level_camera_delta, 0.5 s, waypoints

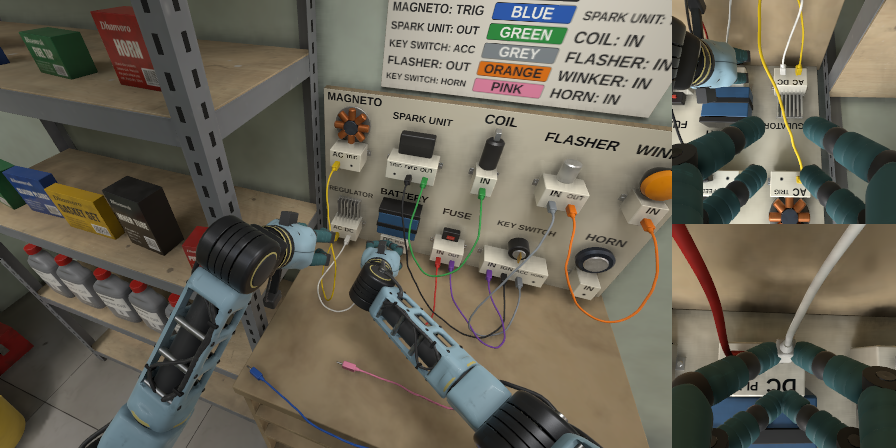R 120 572 556, 25 45 86, -96 3 26, 4, tips 18 -9 130, 19 12 129, -19 3 130, -19 -6 130. L -46 392 407, 27 62 74, -94 0 34, 23, tips 19 20 131, 19 -20 131, -19 -20 131, -19 19 131. Base. Head 0 41. Camera 1460, 0 66 75, 100 0 0

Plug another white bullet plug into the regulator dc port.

R505497511507502498496t500533476i500455459m500457454r500544454 L500500499500499500499t500500500i500500500m500500500r500500500 B500500500 E500500
